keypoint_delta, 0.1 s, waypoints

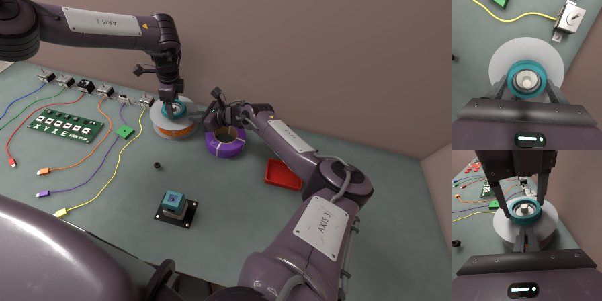R -75 570 527, -80 47 37, 41 -1 91, 5. L -144 555 556, 0 100 1, 5 -1 100, 81. Base. Camera 643, 7 83 56, 100 -8 0

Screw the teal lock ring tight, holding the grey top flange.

R500512498501507494505507502 L500502499522500475479500525 B500500500
